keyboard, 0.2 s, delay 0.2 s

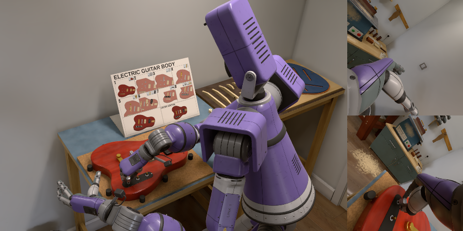R -122 1094 1105, -20 93 31, -84 1 -55, 5, tips 15 32 124, 16 59 125, 6 45 62, -10 43 56. L -244 872 867, -31 0 95, 94 -12 31, 96, tips 15 12 123, 21 -106 124, 4 -106 125, -13 -107 122. Base. Camera 1181, 3 58 81, 100 -5 0

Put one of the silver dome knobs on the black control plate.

R> f4 x5
